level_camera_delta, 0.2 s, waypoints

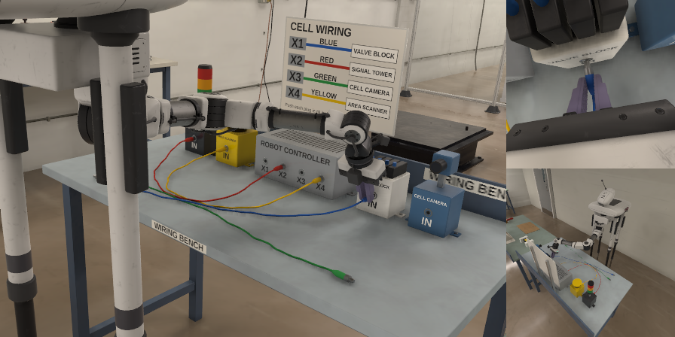R 324 521 1327, 29 90 32, 75 0 -66, 13. Base. Camera 584, 2 33 94, 100 -5 0

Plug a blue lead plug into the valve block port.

R505499505500500500487 B500500500
